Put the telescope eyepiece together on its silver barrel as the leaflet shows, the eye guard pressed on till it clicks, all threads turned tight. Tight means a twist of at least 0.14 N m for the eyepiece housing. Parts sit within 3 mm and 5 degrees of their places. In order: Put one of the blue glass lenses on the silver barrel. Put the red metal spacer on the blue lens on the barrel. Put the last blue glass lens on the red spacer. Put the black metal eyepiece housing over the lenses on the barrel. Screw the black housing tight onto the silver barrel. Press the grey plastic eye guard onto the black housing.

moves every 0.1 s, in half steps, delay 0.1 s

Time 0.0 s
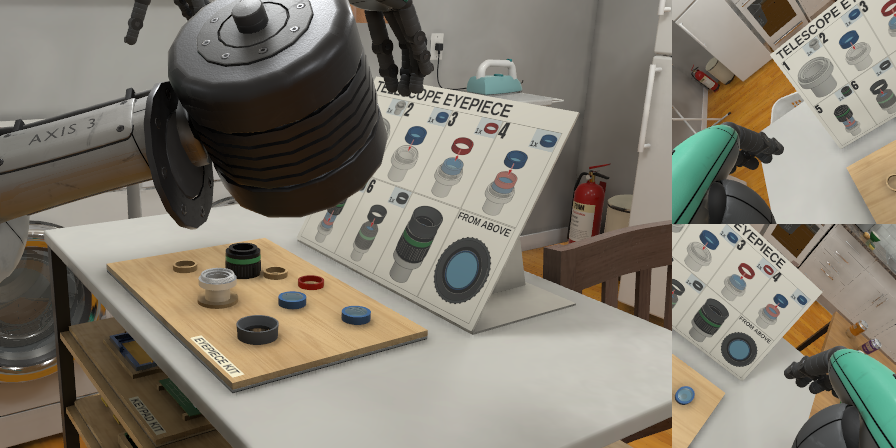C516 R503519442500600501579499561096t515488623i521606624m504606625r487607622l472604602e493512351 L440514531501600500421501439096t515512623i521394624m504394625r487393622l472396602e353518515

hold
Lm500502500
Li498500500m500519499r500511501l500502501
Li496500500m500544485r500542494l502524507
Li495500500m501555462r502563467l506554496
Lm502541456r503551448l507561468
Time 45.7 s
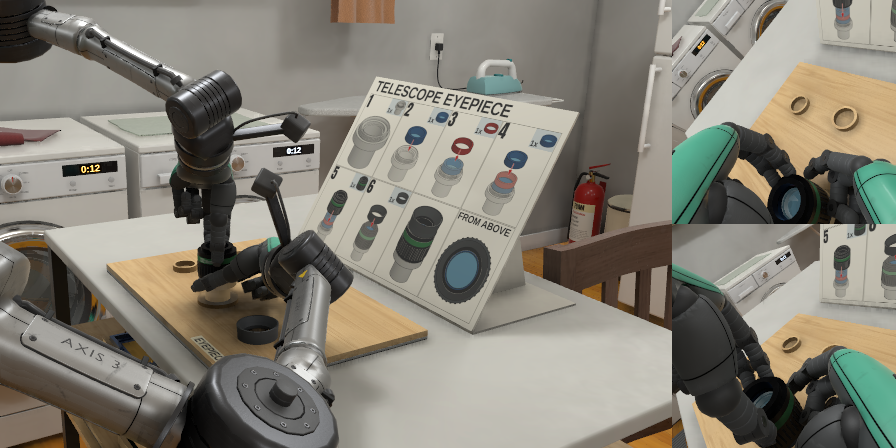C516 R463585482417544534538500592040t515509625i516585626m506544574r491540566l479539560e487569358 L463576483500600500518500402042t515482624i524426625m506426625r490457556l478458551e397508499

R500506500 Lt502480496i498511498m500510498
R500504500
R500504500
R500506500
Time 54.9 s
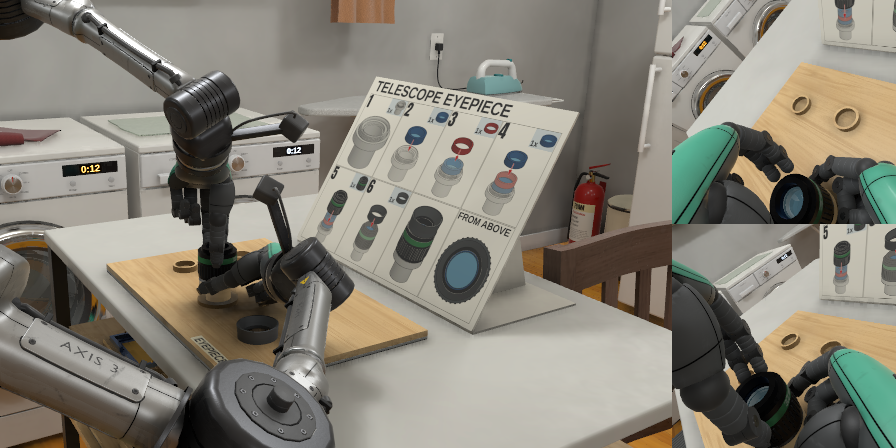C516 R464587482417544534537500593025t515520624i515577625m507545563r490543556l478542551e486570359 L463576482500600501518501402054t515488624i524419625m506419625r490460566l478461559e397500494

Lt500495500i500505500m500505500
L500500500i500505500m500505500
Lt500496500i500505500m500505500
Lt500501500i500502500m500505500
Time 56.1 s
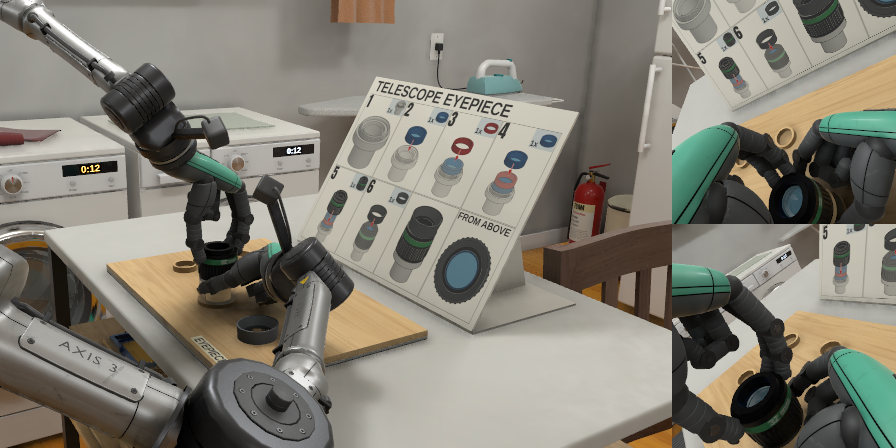C516 R464587482417544534538500593025t515521624i515577625m507545563r490543556l478542551e486570359 L463576483500600500426500433041t515482624i524425625m506427625r491460562l479460556e372502508

L500502500499600498500r500500497l501499498e432530527
L500500500499592498500
L499500498497582499500t502477495r499499497l500499498
L501502497497578499500
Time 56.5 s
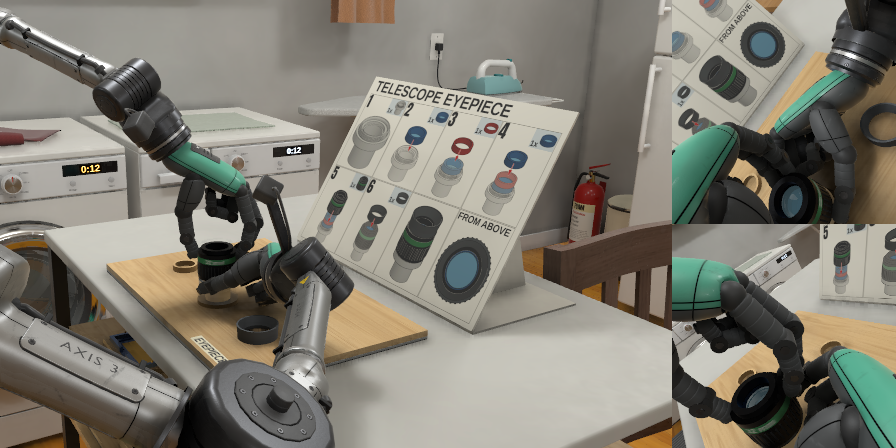C516 R463587482417544534538500593025t515520624i515577625m507545563r490543556l478542551e486570359 L464576483500600501400500497041t515482624i524425626m506427625r491460559l479459553e362509512

Re499500498 L502502499497580499500e497572520
L500500500497582499500r500499499l500499498e509590520
L498502501497588499500
L499502498498598501500
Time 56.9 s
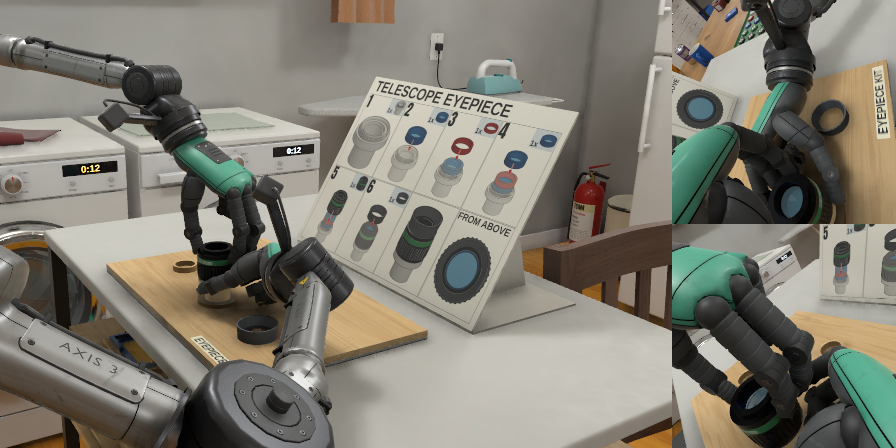C516 R463587482417544534538500593025t515520624i515577625m507545563r490543556l478542551e486570359 L464576483500600500415500553041t515482624i524425626m506427625r490459557l478458551e364523516

L499500498498606501500t503477495r500499499
L499500498497610499500
L499500498499610498500e593512470
L499502498500608500500
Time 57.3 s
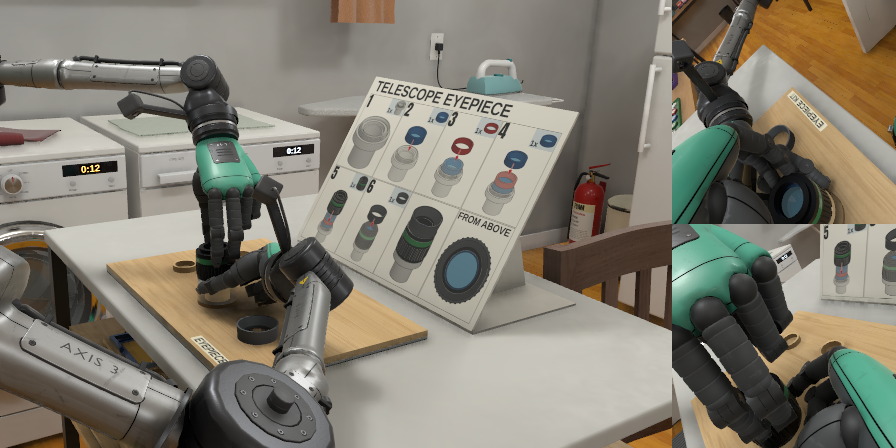C516 R463587482417544534537500593026t515520624i515577625m507545563r490543556l478542551e486570359 L463576483500600499477501597041t515482624i524425626m506427625r490458556l478458551e381529512

L499502498500608500500e597492452
L499502498500608500500
L499500498503608501500e583490444
L499500498503608501500e567472444
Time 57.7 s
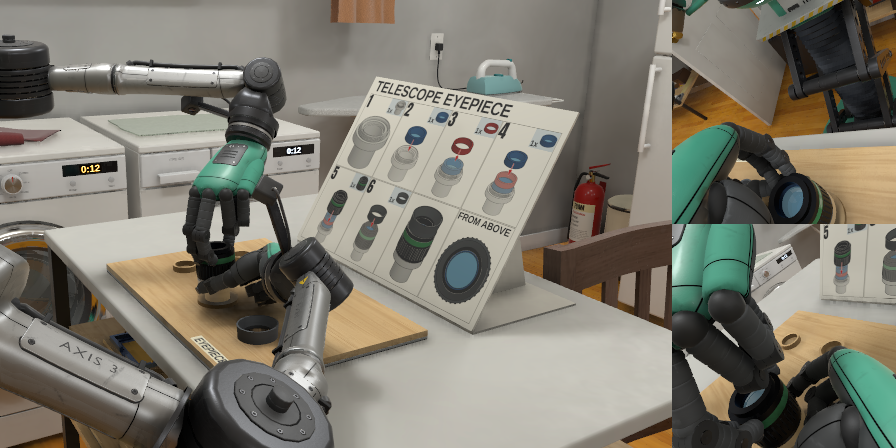C516 R463587482417544534538500593026t516520624i515577625m507545563r490543556l478542551e486570359 L463577482501600498554501584041t516482624i524425626m506427625r490458556l478458550e400528501

L498500501503588501500e548464455
L497500502503546501500
L497500504503514501500
hold
